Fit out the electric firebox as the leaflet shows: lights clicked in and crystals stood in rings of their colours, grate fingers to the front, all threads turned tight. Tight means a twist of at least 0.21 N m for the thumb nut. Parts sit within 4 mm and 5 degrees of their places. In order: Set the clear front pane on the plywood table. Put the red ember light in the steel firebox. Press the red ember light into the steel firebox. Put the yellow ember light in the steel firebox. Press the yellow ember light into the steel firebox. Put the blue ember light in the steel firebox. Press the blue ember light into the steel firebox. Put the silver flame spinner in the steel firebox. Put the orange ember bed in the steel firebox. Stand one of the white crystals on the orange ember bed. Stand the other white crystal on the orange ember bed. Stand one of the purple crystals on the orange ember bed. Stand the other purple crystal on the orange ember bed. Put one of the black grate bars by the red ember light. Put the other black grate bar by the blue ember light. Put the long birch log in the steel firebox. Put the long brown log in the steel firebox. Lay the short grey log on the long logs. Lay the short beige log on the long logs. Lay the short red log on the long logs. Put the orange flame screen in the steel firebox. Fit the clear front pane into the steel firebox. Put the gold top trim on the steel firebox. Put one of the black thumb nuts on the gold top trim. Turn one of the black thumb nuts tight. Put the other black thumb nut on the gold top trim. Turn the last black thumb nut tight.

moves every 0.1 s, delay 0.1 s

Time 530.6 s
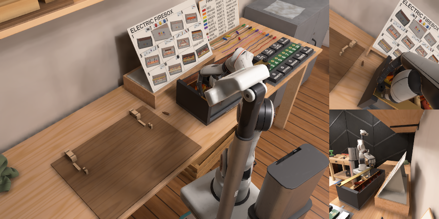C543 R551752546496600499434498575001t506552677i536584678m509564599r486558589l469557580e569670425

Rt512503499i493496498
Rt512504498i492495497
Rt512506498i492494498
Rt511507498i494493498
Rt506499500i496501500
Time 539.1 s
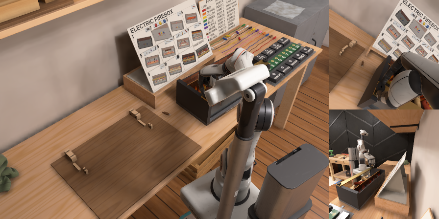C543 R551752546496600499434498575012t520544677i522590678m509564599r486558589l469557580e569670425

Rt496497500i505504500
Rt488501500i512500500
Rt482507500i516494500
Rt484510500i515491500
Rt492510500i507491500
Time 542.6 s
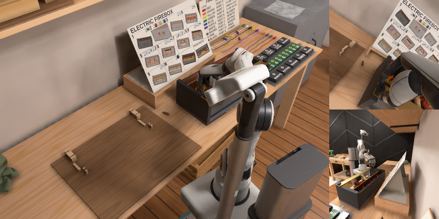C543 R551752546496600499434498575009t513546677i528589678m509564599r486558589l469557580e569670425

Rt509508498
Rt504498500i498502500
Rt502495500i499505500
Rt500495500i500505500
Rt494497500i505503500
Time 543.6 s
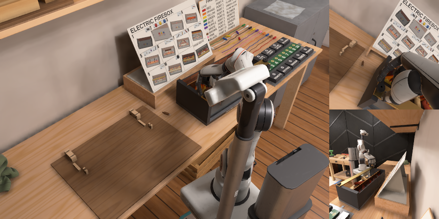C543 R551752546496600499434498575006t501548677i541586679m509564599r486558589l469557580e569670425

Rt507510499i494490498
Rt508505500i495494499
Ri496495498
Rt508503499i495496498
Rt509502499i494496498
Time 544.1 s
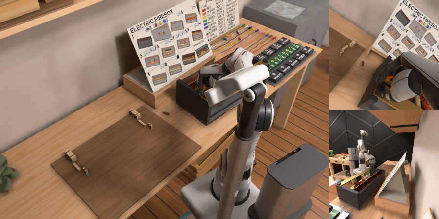C543 R551752546496600499434498575000t505553677i537583678m509564599r486558589l469557580e569670425

Rt511502499i493496498
Rt512503498i493496497
Rt512505498i492495497
Rt512506498i493494498
Rt511508498i495493498
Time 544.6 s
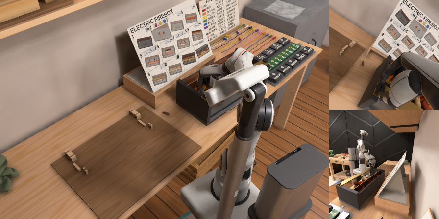C543 R551752546496600499434498575010t516545677i525589678m509564599r486558589l469557580e569670425

Rt506499500i497501500
Rt503497500i498504500
Rt502496500i499505500
Rt497497500i503504500
Rt489500500i510500500
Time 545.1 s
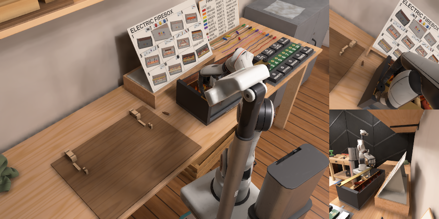C543 R551752546496600499434498575016t521541677i522593678m509564599r486558589l469557580e569670425

Rt483506500i516495500
Rt483510500i516491500
Rt490510499i509491499
Rt500509499i501491499
Rt506509499i495491498
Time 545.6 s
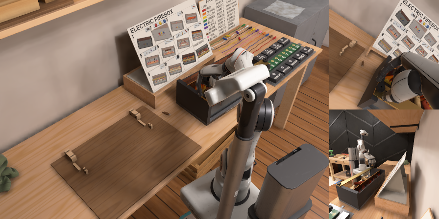C543 R551752546496600499434498575003t501550677i541585678m509564599r486558589l469557580e569670425

Rt508509499i495491498
Rt508505500i496494499
Rt508504500i495495499
Rt509503499i494496498
Rt511502499i493496498
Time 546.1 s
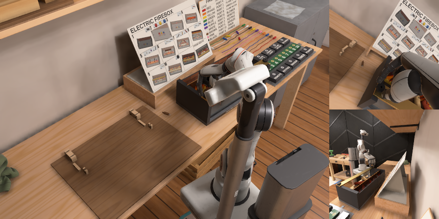C543 R551752546496600499434498575001t505552677i537584679m509564599r486558589l469557580e569670425

Rt513503498i493496497
Rt513504498i492495497
Rt513506498i493494497
Rt511507498i494492498
Rt509508498i496492498
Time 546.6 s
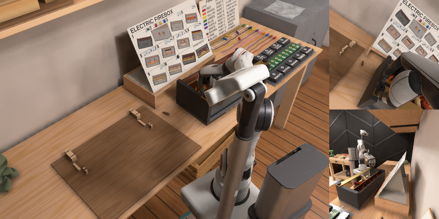C543 R551752546496600499434498575010t516545677i526589678m509564599r486558589l469557580e569670425

Rt504498500i497502500
Rt503495500i499505500
Rt500495500i501505500
Rt493498500i507502500
Rt485503500i514497500
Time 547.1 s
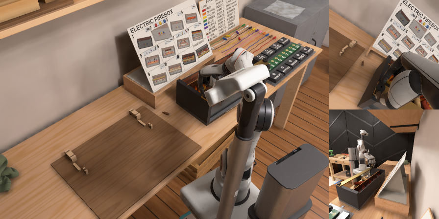C543 R551752546496600499434498575018t520540677i523594678m509564599r486558589l469557580e569670425

Rt482509500i516492500
Rt487510500i512491500
Rt496510499i504491499
Rt504510499i497491498
Rt508509499i495490498
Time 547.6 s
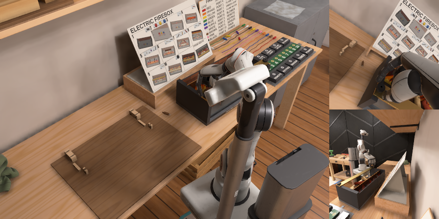C543 R551752546496600499434498575001t501551677i540583678m509564599r486558589l469557580e569670425

Rt508505500i496494499
R501500500t508503500i496495499
Rt509502500i495496498
Rt510502499i494496497
Rt511502499i492496497
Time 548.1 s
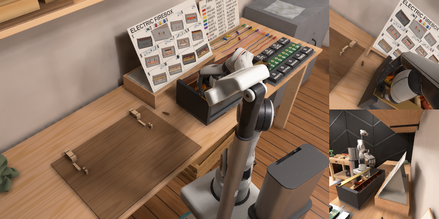C543 R551752546496600499434498575001t506552676i536584679m509564599r486558589l469557580e569670425

Rt513503499i492496498
Rt514503499i492495498
Rt514505498i493494498
Rt513506498i494493498
Rt509506498i497493498
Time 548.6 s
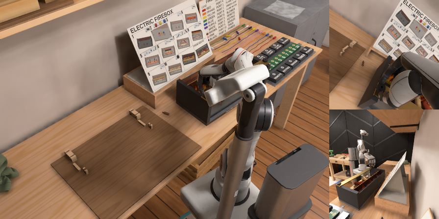C543 R550752546496600499434498575009t514546676i525589678m509564599r486558589l469557580e569670425

Rt506501500i498498499
Rt504494501i499504500
Rt504494501i499505500
Rt503495500
hold
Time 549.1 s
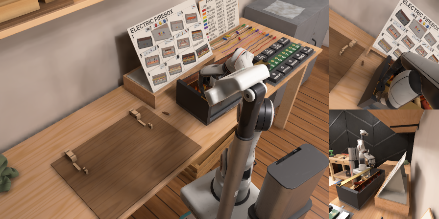C543 R551752546496600499434498575016t520541677i522593678m509564599r486558589l469557580e569670425

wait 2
Rm500500501
Rm500500503r500500503l500500502
hold
R500498500t501497501i500502500m500500503l500500502
R500491500500502500500t501495501i500504500m500500503r500499502l500500502
R500485500500504500500t500496500
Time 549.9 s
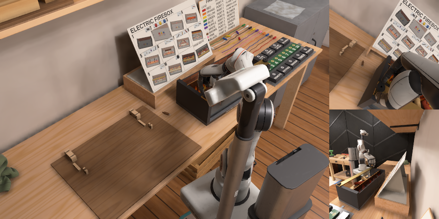C543 R551752546496600499434498575019t521539676i521595678m509564602r486558591l469557582e569670425

R500488499500508500500m500499502r500499502l501499501
R500495499500513500500l501499501
R499499499500515499500t500499500m500499501
R499499500500513499500l501499501
R500499500501508499500
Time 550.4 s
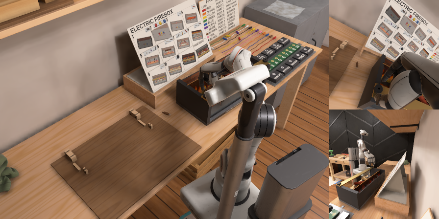C543 R551748546496600499450499586024t521535677i522598678m509563605r486557594l470556584e570671419

hold
hold
R500500500500499500500
hold
hold
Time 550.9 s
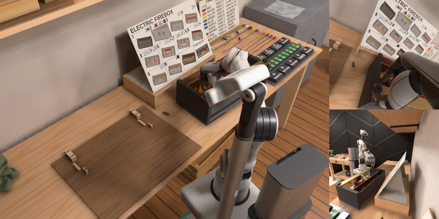C543 R551747546497600500456499590025t521534677i522598678m509562605r486557594l470556584e570672417

hold
R498500501 B499499500
R497500501 B498498500
R496499501 B496497500
R493499502 B495495500
R491499502 B493494500
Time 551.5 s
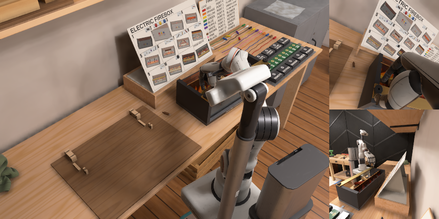C543 R550747546497600500455499589025t521534677i522598678m509562605r486557594l470556584e572672417

R490500503 B492493500
R489500502 B491492500
R487500503 B490491500
R487500504 B489490500
R486500504 B489490500
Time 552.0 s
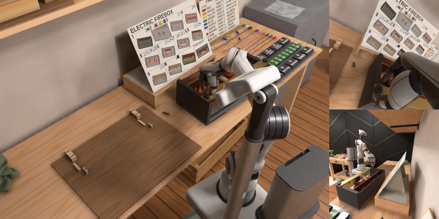C543 R550747546497600500455499590025t521534677i522598678m509562605r486557594l470556584e580671417

R486500504 B489489500
R484499504 B488489500
R485499504 B488490500
R486500503 B489490500
R487500503 B490490500
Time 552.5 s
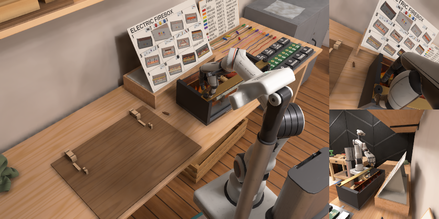C543 R550747546497600500455499589025t521534677i522598678m509562605r486557594l470556584e590670419

R487499504 B490491500
R488500503 B491492500
R490500502 B492493500
R491500502 B493494500
R493499502 B494495500
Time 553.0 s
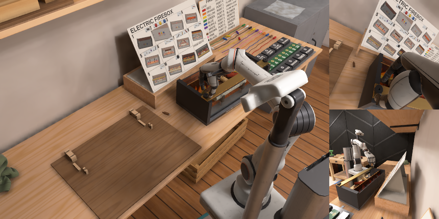C543 R550748546497600500455499589025t521534677i522598678m509562605r486557594l470556584e597670420

R495499501 B496496500
hold
B499499500
R500500500
hold
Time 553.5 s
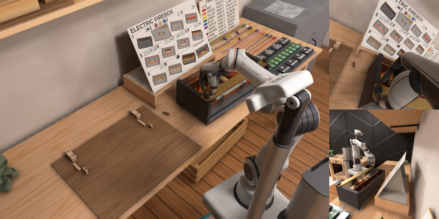C543 R550747546497600500455499589025t521534677i522598678m509562605r486557594l470556584e600670421

R500500500
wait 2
Ri500501500
Rt500494502i500509502m499500507
Rt500478503i500526503m498503531
Rt500462501i508540500m496534561
Rt500460497i509536497m497579562
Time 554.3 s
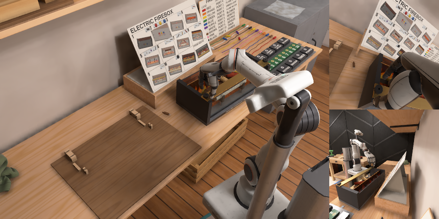C543 R550747546497600500455498589048t521520679i522617681m508562626r486557594l470556584e600670421

Rt500471495i508523496m499581538
Ri506511498m503546510
Rm504518500
hold
hold
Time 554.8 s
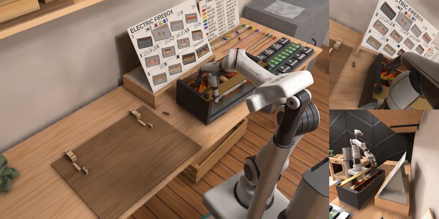C543 R550747546497600500455498589136t521485675i534648677m509646678r486557594l470556584e600670421

R500498499500500498500t500507502i500498501m500499500
R500497498499500496500t500513502i500493501m500492500
R500497499t500517502i500488501m500489500
Rt500512500i500489500m500489500
Rt500509499i500490499m500489499
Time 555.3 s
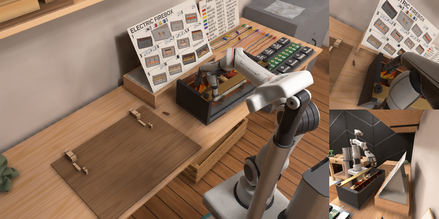C543 R551746546500600499455501590118t521499677i534637679m509639678r486557594l470556584e600669421

Rt500510500i500490500m500489500
Rt500513500i500489500m500488500
Rt500513500i500488500m500488500
Rt500510500i500490500m500488500
Rt500509500i500489500m500488500
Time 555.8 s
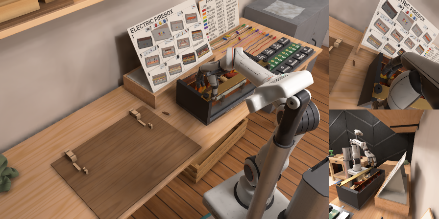C543 R551747546500600499455501589083t521517677i534620678m509621678r486557594l470556584e600669421

Rt500509500i500488500m500488500
Rt500509500i500488500m500488500
Rt500509500i500488500m500488500
Rt500509500i500488500m500488500
Rt500509500i500494500m500495500
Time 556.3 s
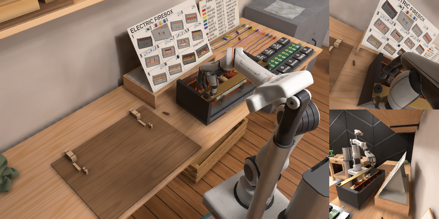C543 R551747546500600499455501589051t521530677i534602678m509602678r486557594l470556584e600669421

Rt500503500i500496500m500496500
Rt500503500
Rt501503499i500496499m500496499r500500499
R500500500500499500500t500501500i500499500m500499500r499500500
Rt500501500
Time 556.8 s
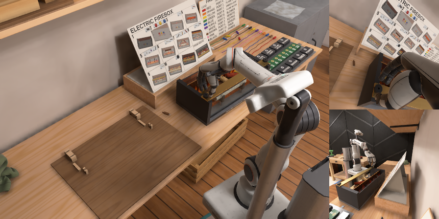C543 R551747546500600499455501589036t522537676i534594678m509595678r486557594l470555584e600669421

hold
hold
R501500499500499500500
hold
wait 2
R500499500500499500500
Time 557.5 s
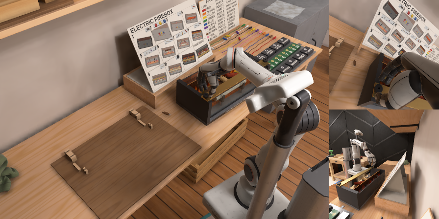C543 R551747546500600499454501589037t521537677i534595678m509595678r485557594l470555584e600669421

hold
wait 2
R500500500500499500500
hold
R501500500
hold
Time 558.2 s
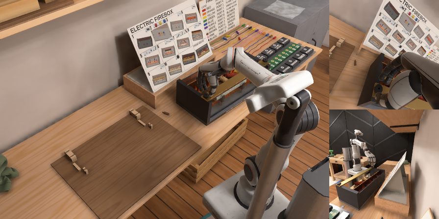C543 R551747546500600499452501588037t521537677i534595678m509595678r485557594l470555584e600669422

R500500500500499500500
R500500500
hold
hold
R501499500500499500500
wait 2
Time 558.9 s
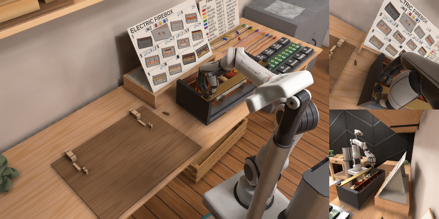C543 R551747546500600499451501587037t521537677i534595678m509595678r485557594l470555584e600669422

hold
R500500500500499500500
hold
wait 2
R501500499500499500500
hold
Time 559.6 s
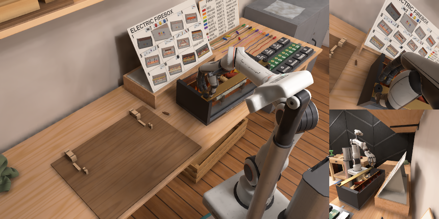C543 R551747546501600499450501586037t521538677i534595678m509595678r485557594l470555584e600669422

hold
hold
R500500500500499501500
hold
hold
hold
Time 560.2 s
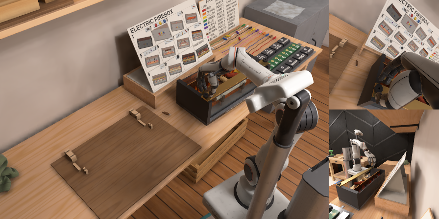C543 R551747546500600499448501585037t521538677i534595678m509595678r485557594l470555584e599669422

R500500500500499500500
hold
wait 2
R501499500500499500500
hold
hold
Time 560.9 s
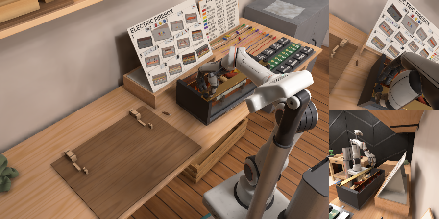C543 R551747546500600499447501585037t521538677i534595678m509595678r485557594l470555584e599669423

R500500499
R500500499500499500500
hold
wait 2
R500500500500499500500
hold
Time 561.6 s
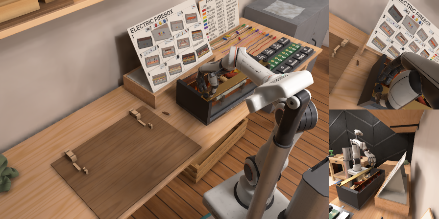C543 R551747546500600499446501584037t521538677i534595678m509595678r485557594l470555584e599669423

hold
hold
R501500500500499500500
hold
hold
hold
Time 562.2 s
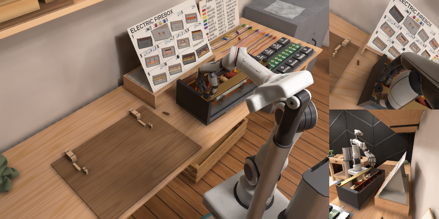C543 R551747546500600499444501583037t521538677i534595678m509595678r485557594l470555584e599669423

R500499500500499500500
hold
hold
R501500500
hold
hold
R500500500500499500500
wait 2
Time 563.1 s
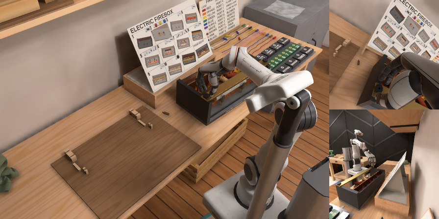C543 R551747546500600499443501582037t521538677i534595678m509595678r485557594l470555584e599669423

hold
R501500499500499500500
hold
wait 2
R500499500500499500500
hold
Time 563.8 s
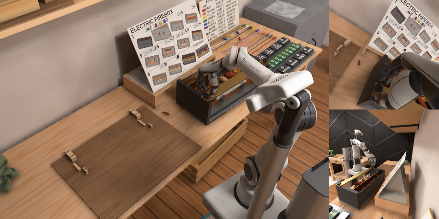C543 R551748546500600499442501581037t521538677i534595678m509595678r485557594l470555584e599669423

hold
hold
R500500500500499500500
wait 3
R501500500500499500500
hold
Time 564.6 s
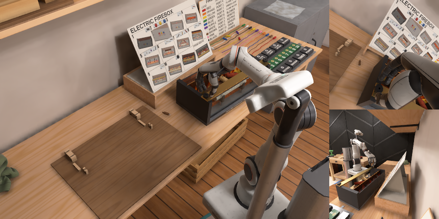C543 R550748546501600499441501580037t521538677i534595678m509595678r485557594l470555584e599669424

hold
hold
R500500499500499500500
hold
hold
hold
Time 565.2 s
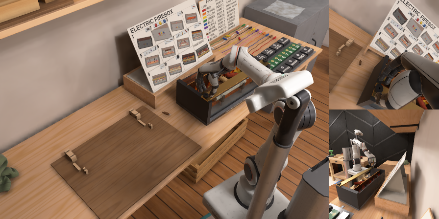C543 R551748546501600499439501579037t521538677i534595678m509595678r485557594l470555584e598669424

R501499500500499500500
hold
R500500500
hold
R500500500500499501500
hold
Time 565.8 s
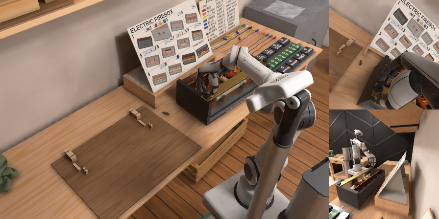C543 R551748546501600499438501579037t521538677i534595678m509595678r485557594l470555584e598669424

R501500500500499500500
hold
hold
hold
R500499500501499500500
hold
